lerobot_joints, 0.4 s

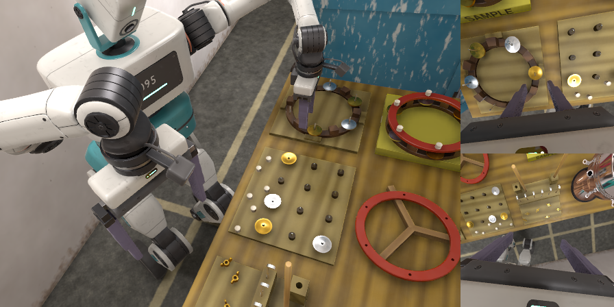R joints 140 29 -118 76 -49 101 -140, 470 -200 318, 0 0 -100, 0 -100 0, 128. L joints 125 73 -122 121 -82 87 -113, 368 339 76, 0 1 -100, 37 -93 -1, 56. Torso joints 244. Base. Camera 782 -298 820, -50 41 -76, 72 69 -11
{"right_j1.pos": 139.8, "right_j2.pos": 29.3, "right_j3.pos": -117.6, "right_j4.pos": 76.2, "right_j5.pos": -49.4, "right_j6.pos": 100.9, "right_j7.pos": -139.6, "right_grip.pos": 100, "left_j1.pos": 124.7, "left_j2.pos": 73.3, "left_j3.pos": -122.3, "left_j4.pos": 121.4, "left_j5.pos": -81.8, "left_j6.pos": 86.8, "left_j7.pos": -113.2, "left_grip.pos": 43, "t1.pos": 243.6, "forward.pos": 0.0, "left.pos": 0.0, "turn_left.pos": 0.0}

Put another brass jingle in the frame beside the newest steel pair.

{"right_j1.pos": 139.7, "right_j2.pos": 29.4, "right_j3.pos": -117.6, "right_j4.pos": 76.5, "right_j5.pos": -49.4, "right_j6.pos": 100.7, "right_j7.pos": -139.5, "right_grip.pos": 100, "left_j1.pos": 118.4, "left_j2.pos": 55.8, "left_j3.pos": -118.3, "left_j4.pos": 119.5, "left_j5.pos": -78.5, "left_j6.pos": 78.6, "left_j7.pos": -99.6, "left_grip.pos": 43, "t1.pos": 244.8, "forward.pos": 0.0, "left.pos": 0.0, "turn_left.pos": 0.0}
